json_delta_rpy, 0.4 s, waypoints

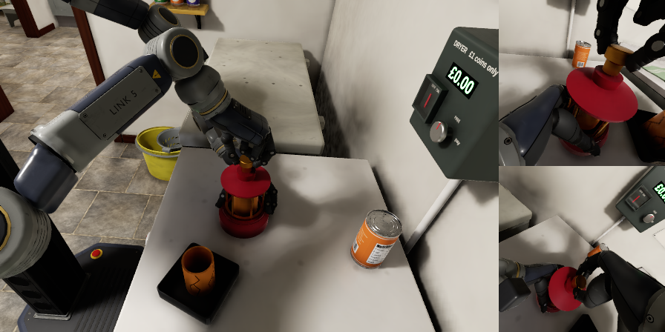R 554 -43 184, 0 1 -100, 99 11 0, 23, tips 15 29 123, 24 66 125, 6 67 124, -10 43 56, -22 41 51. L 558 -38 38, -4 -77 -64, -100 4 1, 96, tips 16 13 123, 21 -101 125, 5 -108 125, -12 -105 122, -28 -97 106. Base. Camera 565 -485 556, -1 75 -66, 100 5 5

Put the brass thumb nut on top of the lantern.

{"right": {"position": {"x": 1.1, "y": 0.4, "z": -0.6}, "rotation": {"roll": -0.5, "pitch": 0.0, "yaw": -46.9}, "grip": 0.08, "thumb": {"thumb_x": 1.6, "thumb_y": 12.0, "thumb_z": -3.3}, "index": {"index_x": -1.2, "index_y": -7.4, "index_z": -2.1}, "middle": {"middle_x": 0.0, "middle_y": -4.6, "middle_z": -1.5}, "ring": {"ring_x": -0.1, "ring_y": 0.2, "ring_z": -0.1}, "little": {"little_x": 0.8, "little_y": -0.9, "little_z": 0.8}}, "left": {"position": {"x": -0.6, "y": 0.3, "z": -2.4}, "rotation": {"roll": 0.1, "pitch": -0.6, "yaw": -0.1}, "grip": 0.91, "thumb": {"thumb_x": -7.1, "thumb_y": -22.2, "thumb_z": 4.1}, "index": {"index_x": -0.5, "index_y": 11.3, "index_z": 2.4}, "middle": {"middle_x": 0.2, "middle_y": 13.0, "middle_z": 1.5}, "ring": {"ring_x": 1.2, "ring_y": 4.2, "ring_z": 0.9}}}
